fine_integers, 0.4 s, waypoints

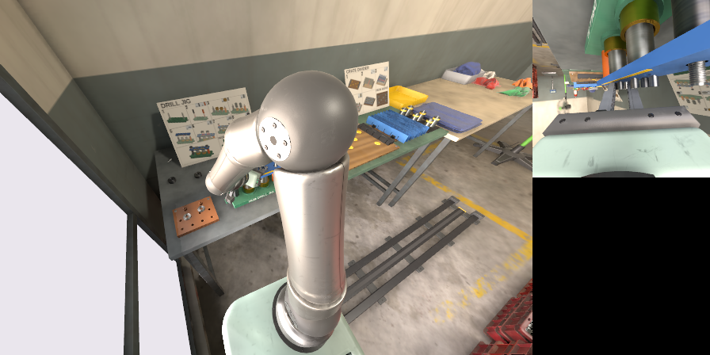R 484 -41 120, 51 -70 -50, 81 59 0, 21. Base. Head -22 46. Camera 7 120 600, 64 -26 -72, -37 -93 0
48358,-4114,12001,9728,19145,-5641,2074,0,0,0,-3809,8032

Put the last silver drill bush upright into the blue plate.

48423,-4083,12703,9726,19144,-5643,2536,5,-13,0,-3794,8031
